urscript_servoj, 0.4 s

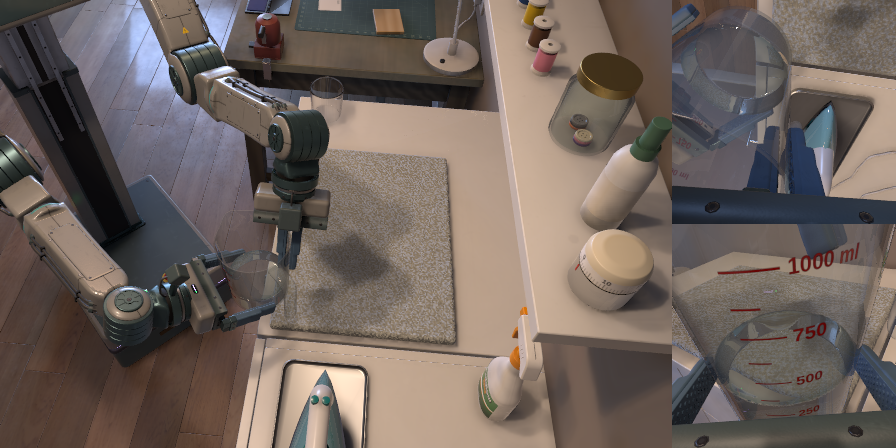R joints 45 -7 43 68 -75 93, 768 42 109, 16 94 -29, 98 -17 -1, 110. L joints 55 -8 57 14 -94 -35, 813 87 187, 26 -34 -90, 70 72 -7, 7. Torso joints 862. Camera 1216 -183 929, -44 41 -80, 65 76 3
servoj([0.7831, -0.1249, 0.7454, 1.1845, -1.3061, 1.6172]) # right
rq_move(0) # right
servoj([0.9513, -0.1334, 1.0019, 0.2429, -1.6387, -0.6050]) # left
rq_move(239) # left
set_torso([0.862])

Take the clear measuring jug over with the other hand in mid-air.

servoj([0.7985, -0.1453, 0.7113, 1.1744, -1.2823, 1.6054]) # right
servoj([0.9525, -0.1320, 1.0037, 0.2495, -1.6447, -0.6018]) # left
rq_move(254) # left
